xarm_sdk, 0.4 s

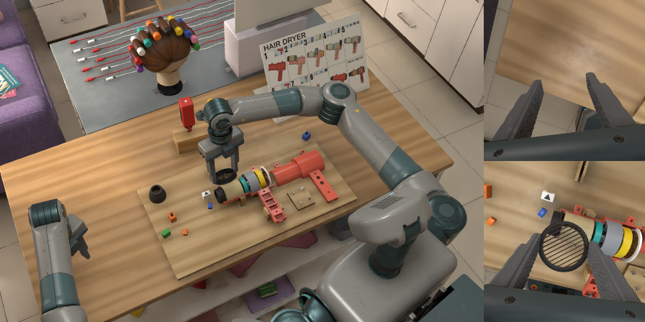R 626 22 172, -6 1 -100, -5 -100 0, 68. L 618 526 181, 0 0 -100, 35 -94 0, 63. Base. Camera -149 546 1502, 47 -36 -80, -61 -80 0
right.set_servo_cartesian([626.3, 22.5, 171.7, -179.8, 3.3, -2.9])
right.set_gripper_position(450)
left.set_servo_cartesian([617.6, 526.2, 180.5, -179.8, 0.1, 20.2])
left.set_gripper_position(417)
base.move(0.0, 0.0, 0.0)

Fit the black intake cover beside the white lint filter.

right.set_servo_cartesian([614.5, -12.0, 172.2, -180.0, 14.5, -21.4])
right.set_gripper_position(410)
left.set_servo_cartesian([617.7, 526.2, 180.4, -179.8, 0.1, 20.2])
